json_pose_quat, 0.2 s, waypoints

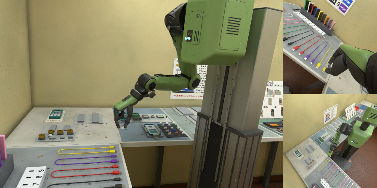R 286 -217 119, 2 0 -100, 99 -13 2, 4, tips 15 33 124, 15 61 125, 6 44 64, -10 43 57. Base. Camera 619 606 478, -44 -87 -23, -90 44 7
{"arm": {"position": [0.286, -0.217, 0.119], "rotation": [0.007, 0.752, 0.659, 0.009], "gripper": 0.004, "thumb": [0.015, 0.033, 0.124], "index": [0.015, 0.061, 0.125], "middle": [0.006, 0.044, 0.064], "ring": [-0.010, 0.043, 0.057]}, "base": [0.000, 0.000, 0.000]}

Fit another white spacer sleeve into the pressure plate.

{"arm": {"rotation": [0.008, 0.753, 0.658, 0.009], "gripper": 0.001, "thumb": [0.015, 0.041, 0.123], "index": [0.016, 0.053, 0.123], "middle": [0.006, 0.044, 0.065]}, "base": [-0.037, 0.001, -0.032]}
